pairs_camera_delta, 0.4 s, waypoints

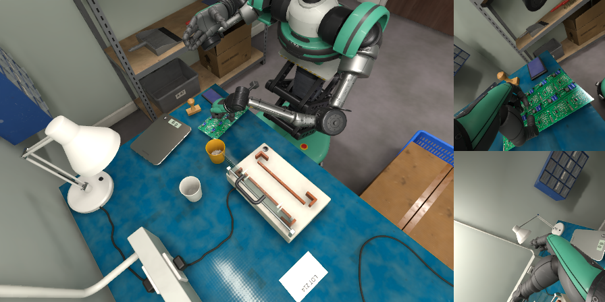R -61 -333 684, 6 80 -60, -95 22 21, 96, tips 15 -12 123, 21 106 124, 4 106 125, -13 107 122, -28 104 102. L -6 -141 1033, 8 52 85, 75 53 -39, 10, tips 18 -29 106, 18 -64 108, 6 -43 74, -10 -40 66, -21 -39 59. Camera 831, -9 -52 -85

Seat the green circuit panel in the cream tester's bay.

R: position x=+0 y=+0 z=+0 rotation rx=-0.1 ry=+0.0 rz=+0.0 | L: position x=+1 y=+9 z=+17 rotation rx=+0.0 ry=-0.1 rz=+0.0 thumb thumb_x=+0 thumb_y=+0 thumb_z=+1 index index_x=+0 index_y=+0 index_z=+0 middle middle_x=+0 middle_y=+0 middle_z=+0 ring ring_x=+0 ring_y=-1 ring_z=+0 little little_x=+0 little_y=+1 little_z=+0
